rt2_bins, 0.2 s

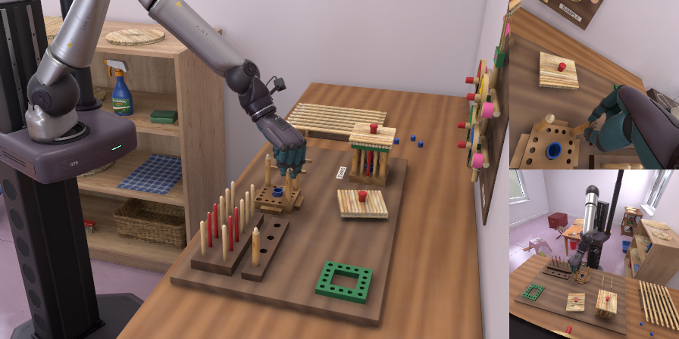R 567 255 122, 4 -1 -100, 100 4 3, 2, tips 15 34 124, 17 57 125, 7 45 63, -10 42 56, -22 42 51. Base. Camera 1224 -633 684, -58 68 -45, 76 65 0

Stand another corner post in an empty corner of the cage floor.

0 128 128 125 128 128 128 255 129 128 129 128 128 128 128 128 128 128 129 128 128 128 128 128 128 128
